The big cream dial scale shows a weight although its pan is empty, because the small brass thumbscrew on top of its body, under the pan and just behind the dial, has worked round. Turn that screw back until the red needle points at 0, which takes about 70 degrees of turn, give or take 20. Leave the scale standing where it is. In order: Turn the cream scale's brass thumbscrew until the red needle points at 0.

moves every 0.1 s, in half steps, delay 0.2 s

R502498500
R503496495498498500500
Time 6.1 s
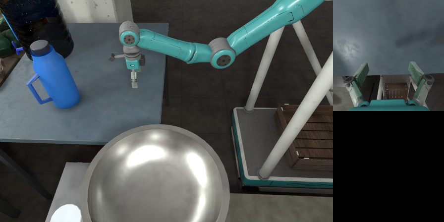C550 R464678450500600500505500600096

R504492489496494503500
R508488478495488507500
R511486465490480510500
R513482452486474511500
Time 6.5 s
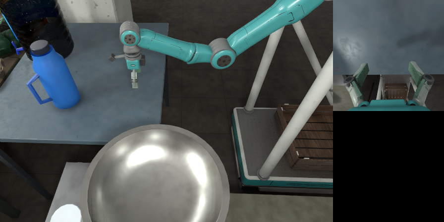C550 R465677447498600498501502600096

R515478444484470511500
R518478439484470513500
R518478439484470513500
R518476439484468513500
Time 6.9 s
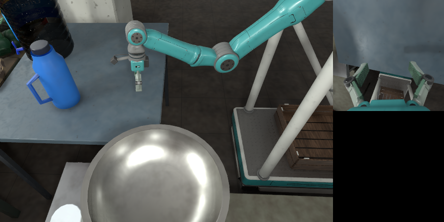C550 R468674437491599487481511598096

R518476439482468514500
R520474437483470516500
R521474436483470516500
R521474436484468513500
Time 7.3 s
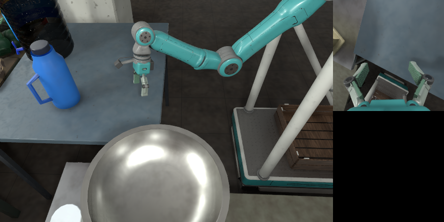C550 R471669424486595473458519589096

R523474436484468513500
R523472434483470516500
R523474434483470516500
R525472434482470514500
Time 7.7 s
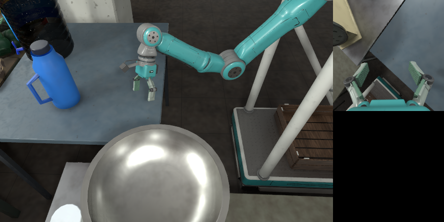C550 R476664409484589458436523573096

R527472433482470514486
R527472433483468516500
R528472431483468516471
R528470431483470516500
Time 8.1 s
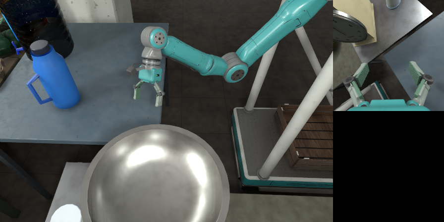C550 R481658394485581444418522553096

R528470431483470516460
R530470428482470514472
R530468428482470514477
R532468428483470516500
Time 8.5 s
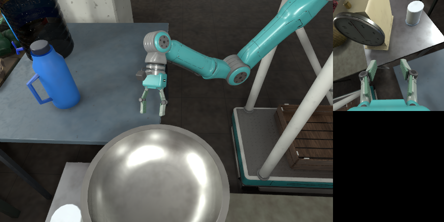C550 R488652377492571430405516527052

R534468428481470516500
R536468427483472516500
R534466428483474516500
R532470436486478511500
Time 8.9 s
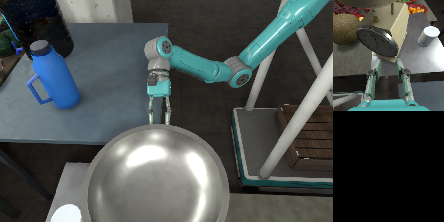C550 R494646362500562421401508506038

R526476450491486508500
R519482463495492505500
R514488477
R508492488498498500500
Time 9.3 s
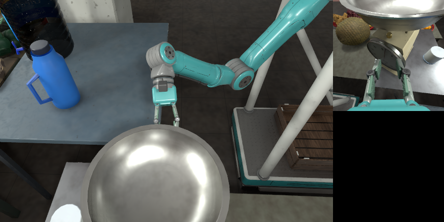C550 R500641349507556417400500492038

R505494495
hold
hold
hold
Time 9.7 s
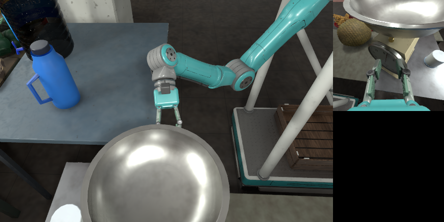C550 R502640346508555417400500490038

R502496502
hold
R503494504
R505494503
hold
R502496502
hold
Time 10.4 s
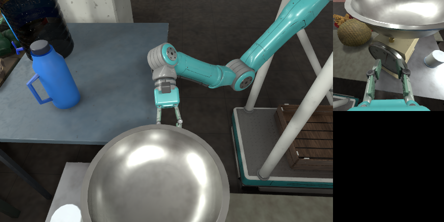C550 R502639347508555417400500491038

R502496500
R501498496496500501500
R500498488492500500500
R499502476485502499500
R498504460479502498500
R497506447473502497500
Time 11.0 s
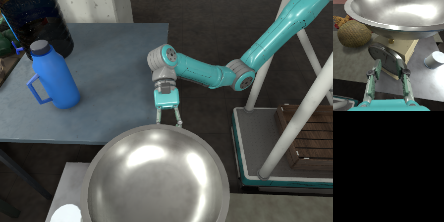C550 R502639345508552415400500491038

R497508437469502498500
R501508434471502498500
R501506438475502499500
R505506444482502500500
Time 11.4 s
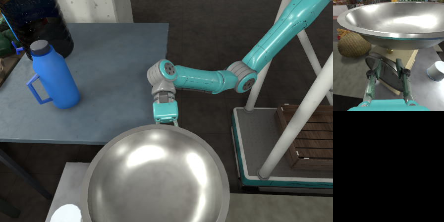C550 R501641334508535407400500492038

R504506448488502500500
R506506458492500500500
R504504469
R504502481
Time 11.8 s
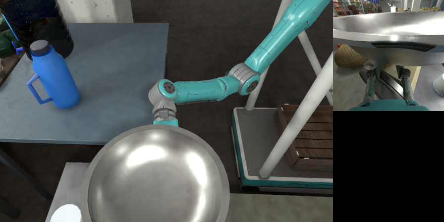C550 R501643321507522403400500493038

R504498489
R503498495
R502496500
hold
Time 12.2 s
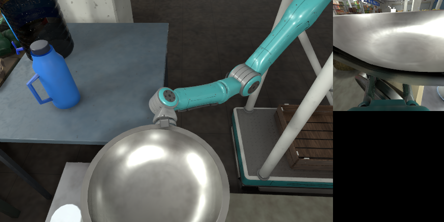C550 R501645316508520402400500492038

R500496502500500502462
hold
R502496500500500500500
hold
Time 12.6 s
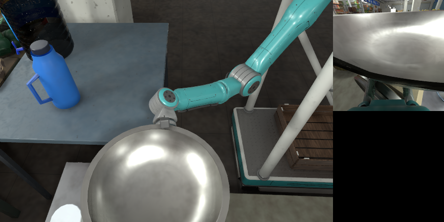C550 R501645315507521402400499492038

hold
hold
hold
hold
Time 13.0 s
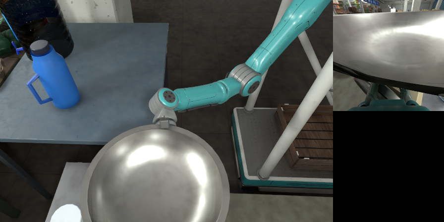C550 R501645315507521402400500492021

R505496503500504500500
R507498503500508500500
R507498503500514500500
R507498503500522500500
R507498503500526500500
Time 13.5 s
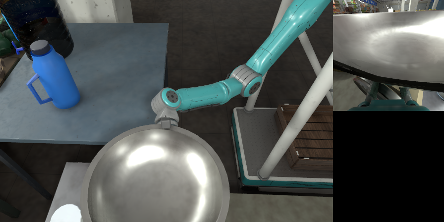C550 R501645315503521402400500497021

R509498502500528500500
R509498502500530500500
R509498502500530500500
R509498502500530500500
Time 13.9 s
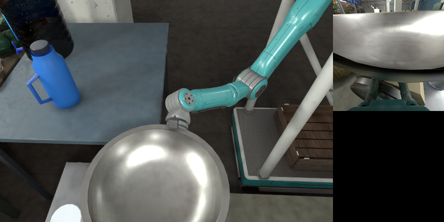C550 R501644315482521404402500519021

R509498502500530500500
R509500502500528500500
R509500502500528500500
R509500502500530500500
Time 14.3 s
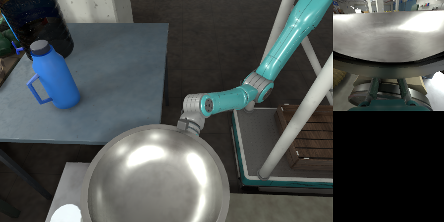C550 R502644315459521411409500542021

R509500502500530500500
R509500502500530500500
R508500500500530500500
R510500500500528500500
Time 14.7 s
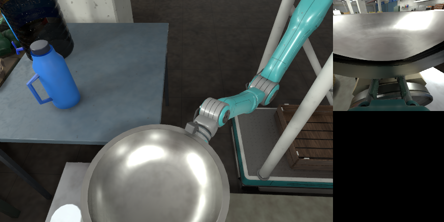C550 R502644315440521423421500562021

R510500500500528500500
R508500500500530500500
R508500500500530500500
R508500500502526500500
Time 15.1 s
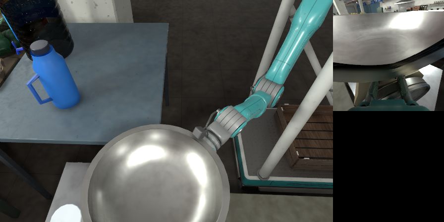C550 R502644315423521439438500578021

R508500500502522500500
R508500500500516500500
R508498500500510500500
hold
